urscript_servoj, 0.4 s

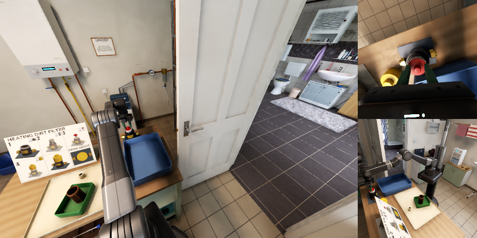R joints 14 76 21 0 83 -163, 778 -250 134, 0 0 -100, -52 -86 0, 36. Torso joints 540. Base. Camera -100 -59 779, 61 -54 -58, -66 -75 0
servoj([0.2481, 1.3242, 0.3720, -0.0039, 1.4459, -2.8482])
rq_move(172)
set_torso([0.540])
set_base([0.000, 0.000, 0.0000])

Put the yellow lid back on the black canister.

servoj([0.2478, 1.3064, 0.3633, -0.0037, 1.4733, -2.8481])
rq_move(116)
set_base([0.000, 0.000, 0.0003])
